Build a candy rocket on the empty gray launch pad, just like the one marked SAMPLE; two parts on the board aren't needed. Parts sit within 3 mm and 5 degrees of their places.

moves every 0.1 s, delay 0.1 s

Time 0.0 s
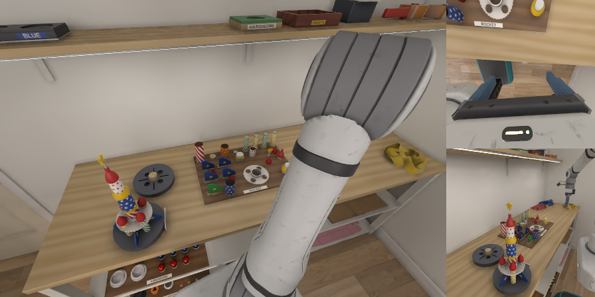C541 R583626371500600500590500543110e539521303

hold
B502500494
B506500479
B511500459
R501501500 B513500446
B513500444
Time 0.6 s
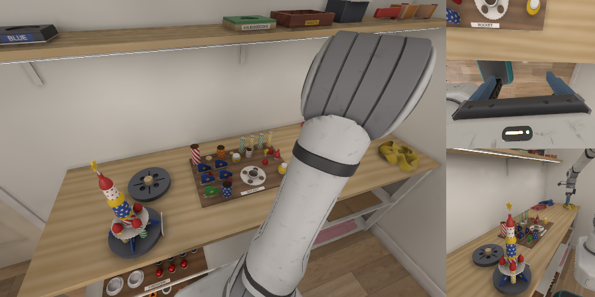C541 R583626370500600500590500543110e539521302

B509499453
hold
hold
R500499499
R499500501
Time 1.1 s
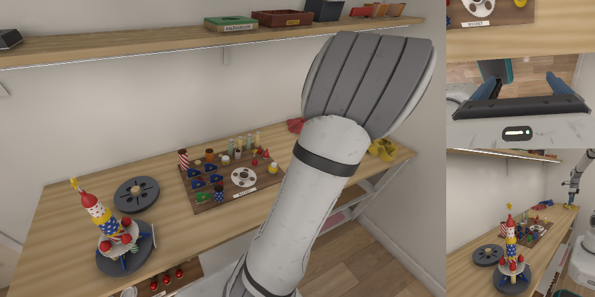C541 R584626370500600500590500543110e539521303

hold
hold
hold
hold
hold
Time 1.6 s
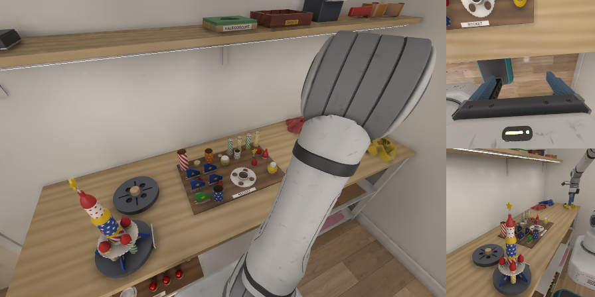C541 R583626370500600500590500543110e539521302

R500498500 B500500500
R500492500e500492500
R500483500e500483500
R500477500e500478500
R500475500e499478499
R500475500e499478499
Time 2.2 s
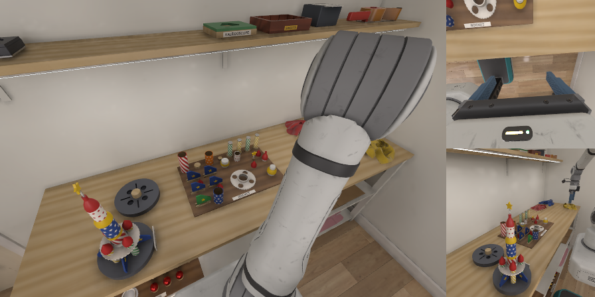C541 R583625370500600500590500543110e539521302

R500480500e500479500
R500488500e502482502
hold
hold
hold
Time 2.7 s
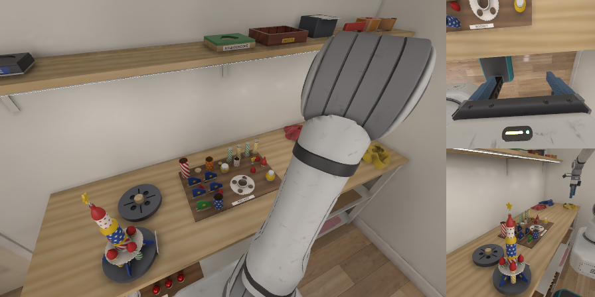C541 R583627371500600500590500543110e539521303

hold
R500499500
R500495500
R498487500
R493484501500497500500
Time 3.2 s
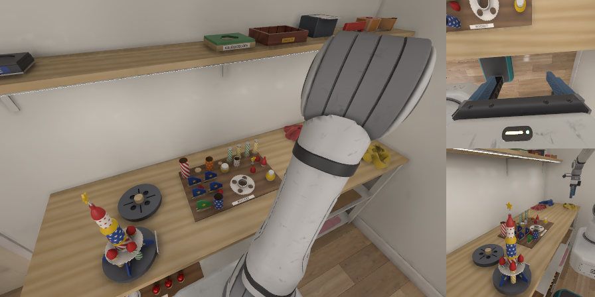C541 R583626370500600500590500543110e539521302

R485488502500494500500
R474498505500490500460
R462510507500485500460
R454519508500482500460
R451522508500481500460
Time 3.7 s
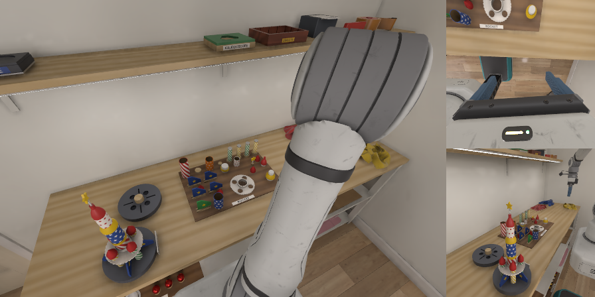C541 R572623372500600500583499556102e534520299

R451522509500481501460
R450522509500481501460
R450523509500481501460
R450522509500480500460
R450522508500480500467
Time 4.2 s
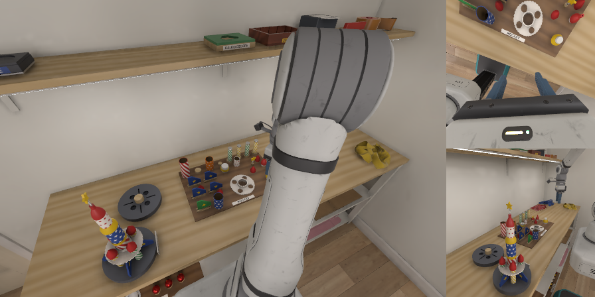C541 R546635376500600500558500581057e529521304

R451522509500481501500
R451522509500481501500
R451523509500481501500
R450523509500480501500
R450522509500481501500
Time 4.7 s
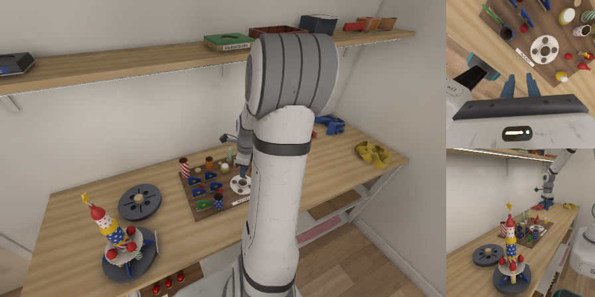C541 R519647380501600500525500597024e522524314

R450522509501481501500
R450522510501481501500
R450522510500480501500
R451522510500480500500
R452523509500481500500
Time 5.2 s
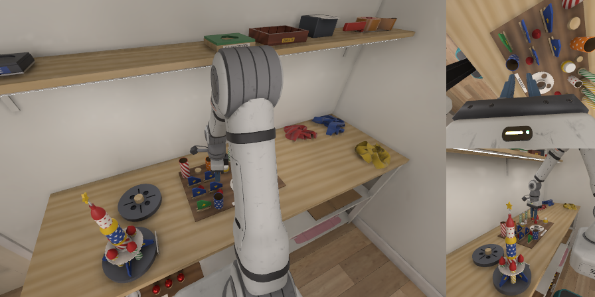C541 R492659384500600500489500599024e510530326

R453525508500482501500
R459526508500485501500
R471527506500489501500
R484524503501493501500
R494518501
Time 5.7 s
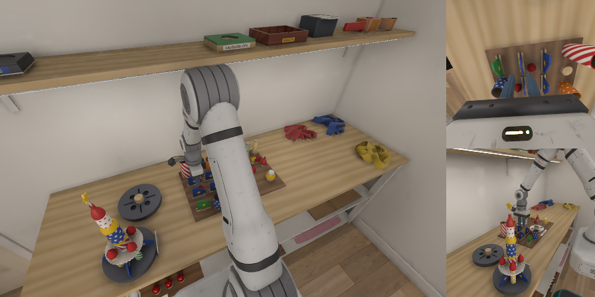C541 R470673388500600499460501592024e496541337

R499510500
R500504500
hold
hold
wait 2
R499507498
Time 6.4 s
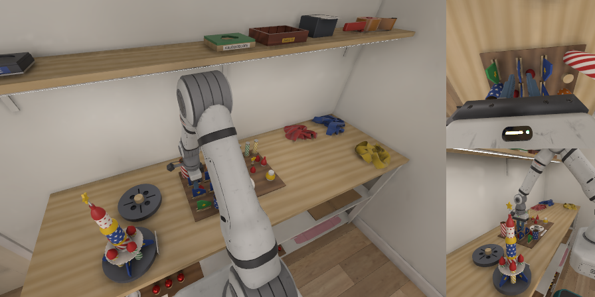C541 R468678388500600500458500591024e493544339

R499514496
R499520497
R500521499499501500500
R500517500
R500511500
